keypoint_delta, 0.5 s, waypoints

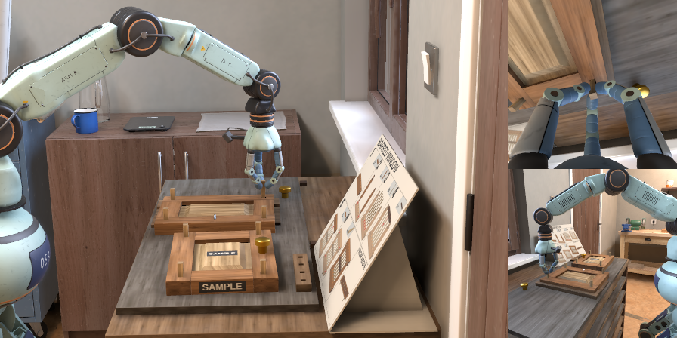R 9 585 2037, -1 100 1, 72 0 69, 9, tips 0 -12 146, 12 6 146, -11 6 145. Base. Camera 672, -1 26 97, 100 2 0

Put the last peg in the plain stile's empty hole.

R500515500508501506495501493t500507497i493495496m507495496 B500500500
